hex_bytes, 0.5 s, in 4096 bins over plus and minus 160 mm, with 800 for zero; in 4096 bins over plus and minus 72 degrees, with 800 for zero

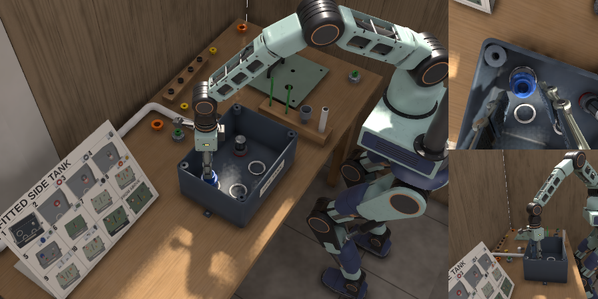R -58 1204 916, 0 100 0, 0 0 100, 51. Base. Camera 1324, -1 78 63, 100 1 0

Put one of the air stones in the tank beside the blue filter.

9B4B3546C7F78367FFB06800800800
